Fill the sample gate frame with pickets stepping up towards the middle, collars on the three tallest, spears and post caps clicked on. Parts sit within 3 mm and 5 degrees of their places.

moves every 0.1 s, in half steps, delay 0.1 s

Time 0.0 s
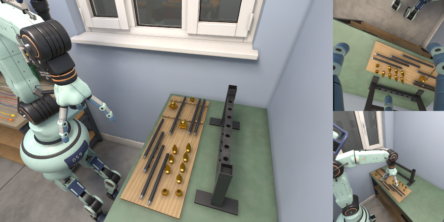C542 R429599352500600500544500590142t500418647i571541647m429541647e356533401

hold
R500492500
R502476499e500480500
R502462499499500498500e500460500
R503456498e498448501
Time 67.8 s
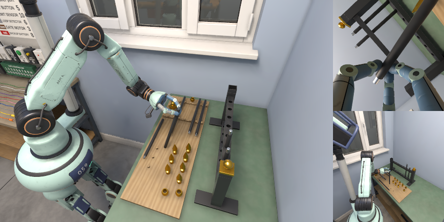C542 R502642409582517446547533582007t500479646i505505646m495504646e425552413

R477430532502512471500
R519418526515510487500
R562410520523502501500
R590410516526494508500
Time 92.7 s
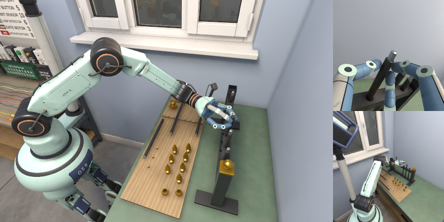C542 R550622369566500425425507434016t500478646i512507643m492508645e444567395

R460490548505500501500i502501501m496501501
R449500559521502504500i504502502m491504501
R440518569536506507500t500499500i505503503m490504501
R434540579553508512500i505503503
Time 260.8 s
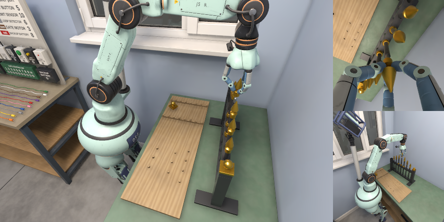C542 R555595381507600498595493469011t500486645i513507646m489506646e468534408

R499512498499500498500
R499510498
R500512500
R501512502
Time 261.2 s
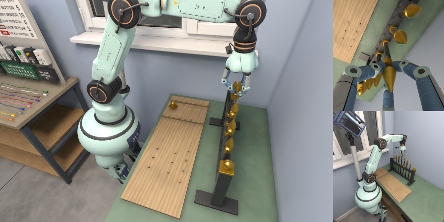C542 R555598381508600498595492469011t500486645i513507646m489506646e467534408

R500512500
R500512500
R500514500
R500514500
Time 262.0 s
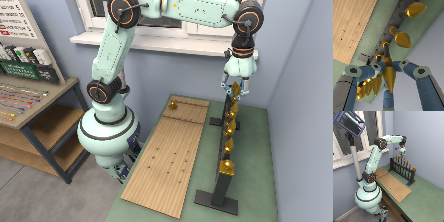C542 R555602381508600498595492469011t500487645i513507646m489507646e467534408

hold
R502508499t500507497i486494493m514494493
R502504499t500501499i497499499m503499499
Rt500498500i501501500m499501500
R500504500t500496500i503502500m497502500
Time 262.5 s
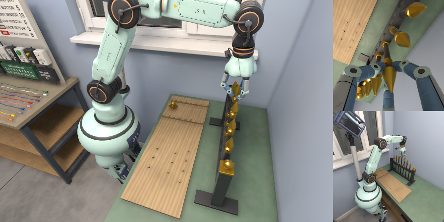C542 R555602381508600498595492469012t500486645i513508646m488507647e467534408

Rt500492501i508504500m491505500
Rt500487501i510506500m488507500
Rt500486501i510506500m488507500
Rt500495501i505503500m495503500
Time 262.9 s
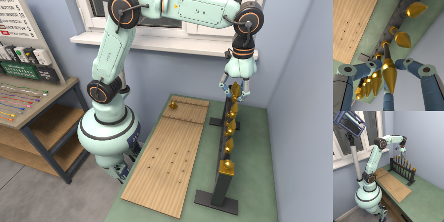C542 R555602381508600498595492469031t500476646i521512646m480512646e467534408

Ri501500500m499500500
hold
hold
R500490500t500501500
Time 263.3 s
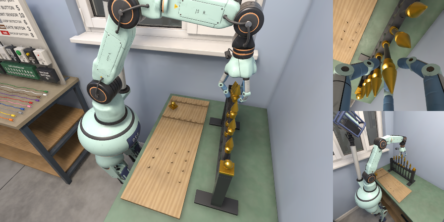C542 R555602381508600498595492469037t500473647i523513646m477513646e467534408

R500476500
R500456500
R499442503498500501500
R494440510493498508500
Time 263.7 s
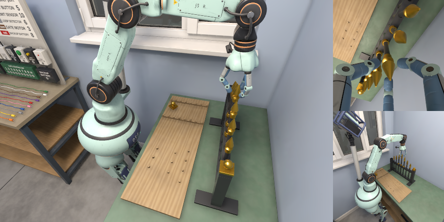C542 R555595381508600498595492469036t500474647i523513646m477513646e467534408

R484448525487498514500
R465476548482500513500
R447504569479502507500
R442538584488500495500
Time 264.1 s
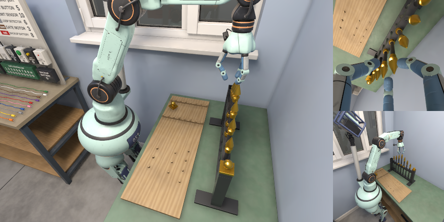C542 R550587388500599487595496470036t500474647i523513646m477513646e466533412

R450566590501492486500
R463582592507482484500
R475588593511472487500
R478592595511462491500
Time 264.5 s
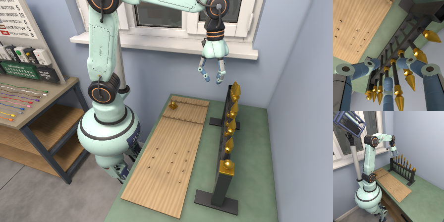C542 R540602408511599487597487479036t500474647i523513646m477513646e449525418

R476592594508456498500
R467592588504452507500
R457594582499446514500
R444590576496446516500
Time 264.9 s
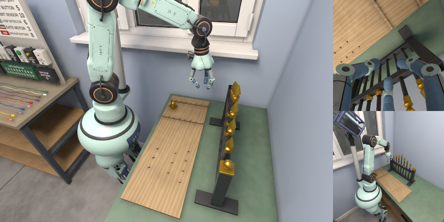C542 R534622428512599494599489512036t500474647i523513646m477513646e447524421

R431586574495448519500
R424580573496450516500
R424576573496452514500
R425576579501454511500
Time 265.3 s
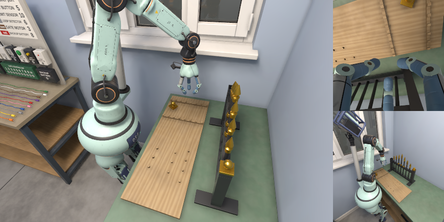C542 R518641445503600492587502550036t500474647i523513646m477513646e451526425

R433576584507456505500
R442578588512454500500
R453578587513454499500
R464580574510458501500
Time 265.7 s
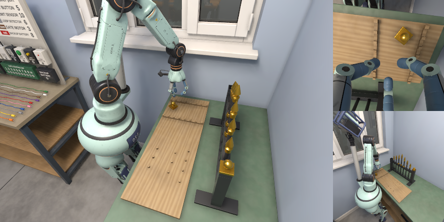C542 R504658464502600497564501577036t500474647i523513646m477513646e456528433

R473578554506464503500
R484558532504476502500
R493534511501488502500
R498516501
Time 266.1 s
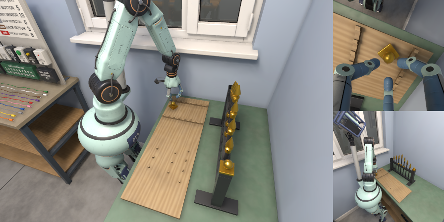C542 R499673474501600500545500589036t500474647i523513646m477513646e465534443

hold
hold
hold
R500508500t500499500i500501500
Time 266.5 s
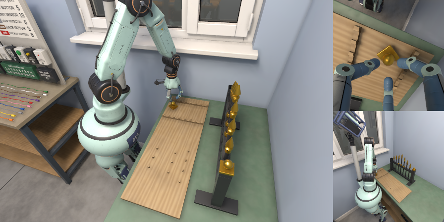C542 R499674474500600500544500590036t500474647i523513646m477513646e466535445

R502520499
R503532501
R503538501
R502538499
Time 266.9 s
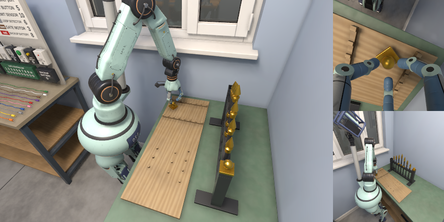C542 R499679474500600500544500590037t500473647i523514646m477513646e469538446

R502534499
R501526502
R500518500
R500508500
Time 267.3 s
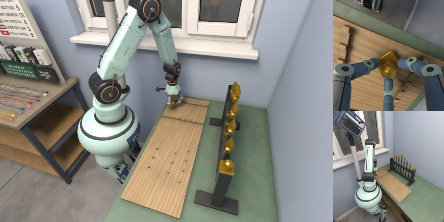C542 R499686474500600500544500590037t500473647i523514646m477513646e474542450

hold
hold
Rt500505500i497498500m504498500
hold
Rt500505500i497498500
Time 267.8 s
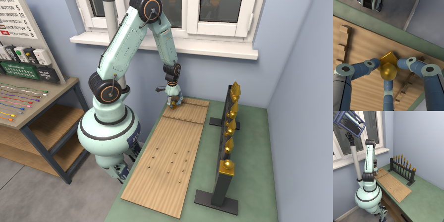C542 R499686474500600500544500590034t500475647i522513646m478512646e475543450

Rt500505500i496498500m504498500
Rt500505500i497498500m504498500
Rt500505500i497498500
Rt500499500i496498500m504498500
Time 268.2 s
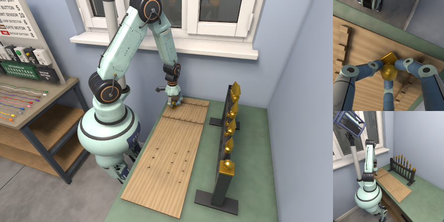C542 R499686474500600500544500590024t500481647i518511646m483510646e475543450

Rt500503499i497498499m503498499
Rt500509496i490494495m510494495
Rt500516492i483490490m517490490
Rt500515493
hold
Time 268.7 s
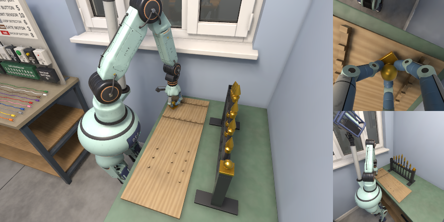C542 R499686474500600500544500590020t500483646i516510646m484509646e475543450

Rt500513494i485490492
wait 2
R500494500
R500486500
R505472497498504501500
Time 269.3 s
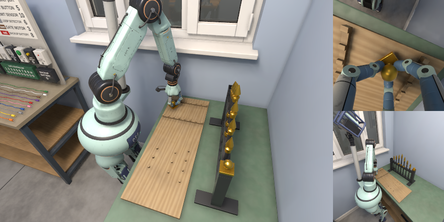C542 R499685474500600500544500590020t500483646i516510646m484509646e475543450

R515456494498508501500
R536436486494514501500i484490491m517490490
R554424478492524502500t500515493i483488490m519489489
R574418469490532503500
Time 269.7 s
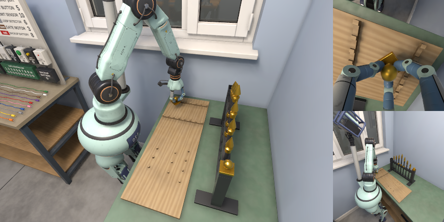C542 R505674472500600497552503586020t500483646i516510646m485509646e470538446

R587416462490536503500
R591418457492538502500m518489489
R593418457494538501500
R591416457495538503500
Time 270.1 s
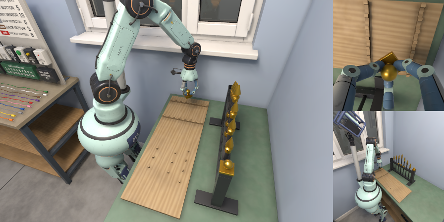C542 R523656463496600492573508568019t500483646i516509646m485509646e468535438

R591416457495536503500
R592416455496534500500
R589416454497534499500
R589416454501534497500
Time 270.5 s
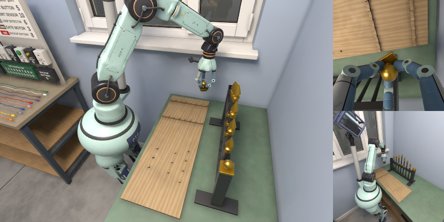C542 R543637453492599492588511545019t500483646i516509646m485509646e473537434

R588422452503532494500
R589430450503532489500
R587442451505530488500
R573468458507524489500
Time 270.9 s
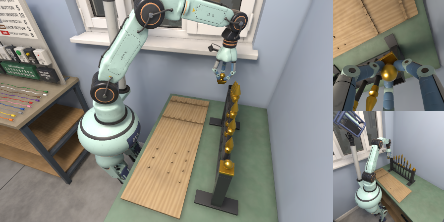C542 R562620443495600496597506522019t500483646i516509646m485509646e480541430

R556494468506518490500
R533508481501510495500
R514514492501504497500
R503510498
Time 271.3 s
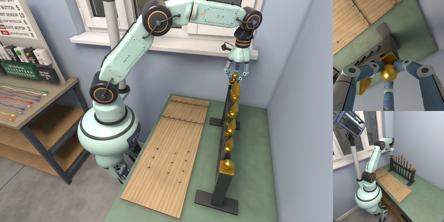C542 R573619437500600500599500511019t500483646i516509646m485509646e486547427

hold
hold
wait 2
R498504501
R498508501
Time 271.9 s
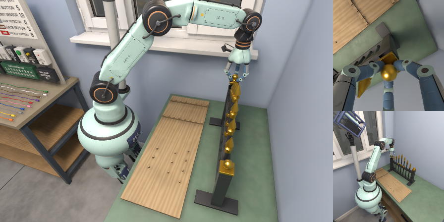C542 R573620437500600500599500511019t500483646i516509646m485509646e487547426

R500510500498498501500
R500510500
R500510500501498502500
R499510498501498502500
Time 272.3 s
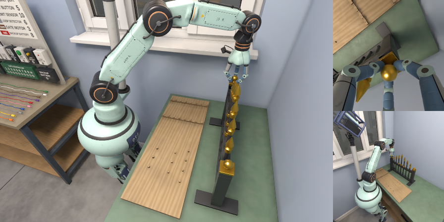C542 R573622437500600499599500512019t500483646i516509646m485509646e487547427

R499510498
R500512500
R500512500
R500510500
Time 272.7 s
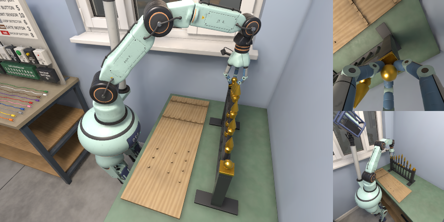C542 R573624436499600500599501513019t500483646i516509646m485509646e488548427

R500510500
R500510500
R500510500
R500510500
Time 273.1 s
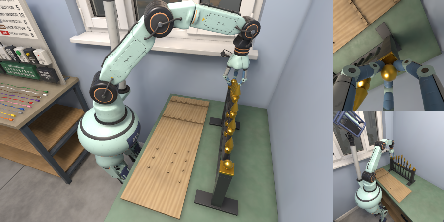C542 R573627436499600500599501513019t500483646i516509646m485509646e488548427

R500510500
R500514500
Rm517488489
hold
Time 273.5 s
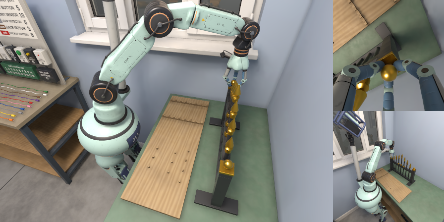C542 R573628436499600500599501513019t500483646i516510646m485509646e488548427

hold
R501506502t500508497i491494496m509494496
R501502502t500501500i499500500m501500500
Rt500498500i502501500m498501500
R500502500t500496500i504502500m497502500
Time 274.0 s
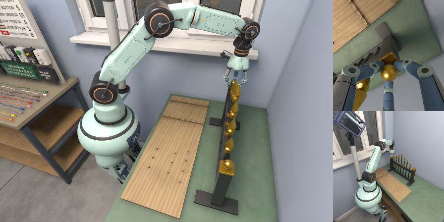C542 R573627436499600500599501513020t500483646i516510646m484509646e488549427

R500502500t500492500i507504500m494504500
Rt500490500i508504500m493504500
Rt500490500i508504501m492504501
Rt500493500m493503501
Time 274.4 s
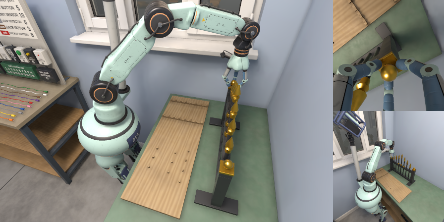C542 R573628436499600500599501513032t500476646i522513646m480512646e488549427

Rt500499501i500500501m494503502
Rt500502501i498499501m495503502
Ri497498500
Rt500502500i498499500m496502502
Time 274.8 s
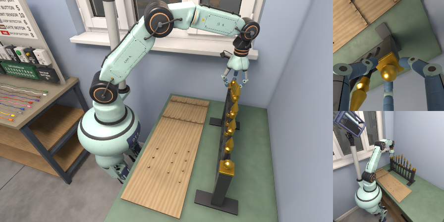C542 R573627436499600500599501513041t500471647i525515647m476514646e488548427

R500496500
R500488500
R499472503500498500500m500500501
R498452508m503498499
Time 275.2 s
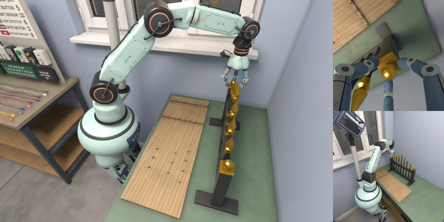C542 R573626436499600500599501513041t500473647i524514647m473515648e488548427

R493438525501496497500
R487432546501490493500m503498499
R481432564502486492500
R475438574504486491500
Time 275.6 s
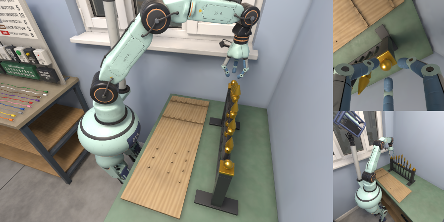C542 R571614442502600500599498517039t500473647i524514647m476514647e484545428

R478450566504488491500
R484464548503490494500
R492482526
R497494511502498499500
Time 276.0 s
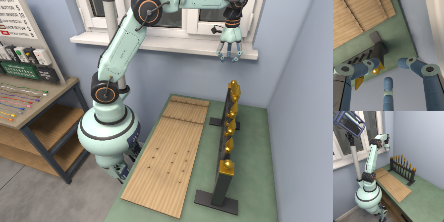C542 R567602456508600503596491526038t500473647i524514647m477513647e477540432

hold
hold
hold
hold
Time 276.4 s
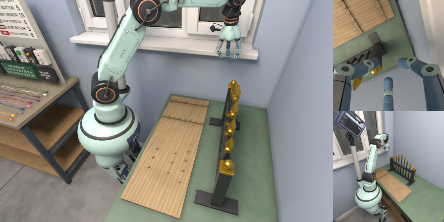C542 R566602457509600503596491527038t500473647i524514647m477513647e477539432

hold
hold
hold
hold
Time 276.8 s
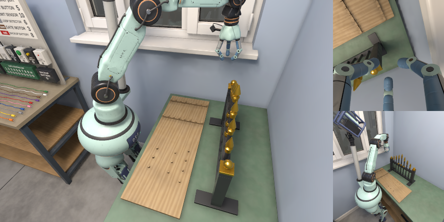C542 R566602457509600503596491527038t500473647i524514647m477513647e477539432

hold
hold
hold
hold
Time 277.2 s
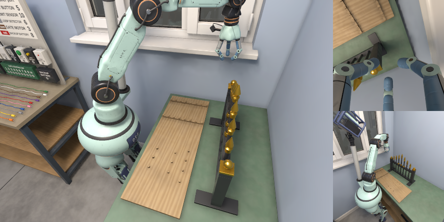C542 R566602457509600503596491527038t500473647i524514647m477513647e477539432

done
